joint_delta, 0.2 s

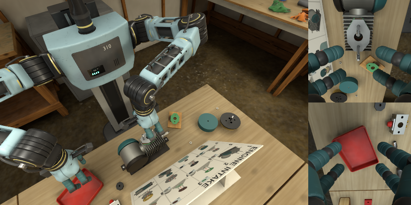R joints 122 60 -120 112 103 -82 47, 445 -260 186, 2 0 -100, 100 0 2, 49, tips 19 -33 131, 19 33 131, -19 33 131, -19 -33 131. L joints 108 18 -100 93 107 -86 73, 444 15 200, -1 1 -100, -100 0 1, 37, tips 18 27 111, 19 -27 111, -19 -26 111, -19 26 111. Torso joints 654. Base. Camera 706 -87 723, -54 28 -79, 54 84 -7

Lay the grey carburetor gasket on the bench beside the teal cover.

R545547519554525439515501t500500500m500500500r500499500 L495481503484496505504499t500501500i500500500m500500500r500500500
